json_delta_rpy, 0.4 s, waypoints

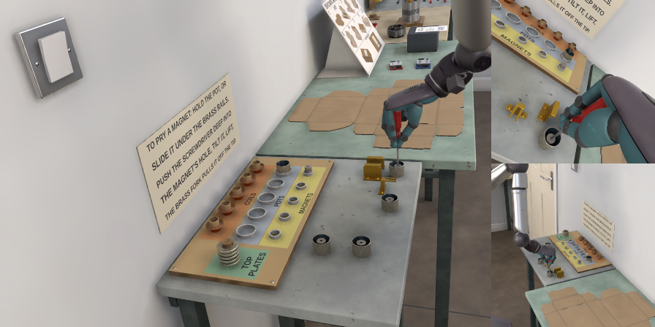R 446 -218 74, 18 6 -98, 98 9 18, 0, tips 20 42 124, 25 50 126, 5 43 122, -10 43 55, -22 42 51. Base. Camera 242 772 554, 46 -77 -44, -88 -44 -15

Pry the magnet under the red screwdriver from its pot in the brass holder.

{"arm": {"position": {"x": 30.2, "y": -1.2, "z": -1.6}, "thumb": {"thumb_x": -1.9, "thumb_y": 23.3, "thumb_z": -10.3}, "index": {"index_x": -6.5, "index_y": -18.6, "index_z": -8.9}, "middle": {"middle_x": -0.1, "middle_y": -0.3, "middle_z": -0.3}, "ring": {"ring_x": -0.4, "ring_y": -0.5, "ring_z": 0.5}, "little": {"little_x": 0.4, "little_y": 0.0, "little_z": 0.0}}, "base": {"forward": 0.2, "left": -0.1, "turn_left": 0.0}}
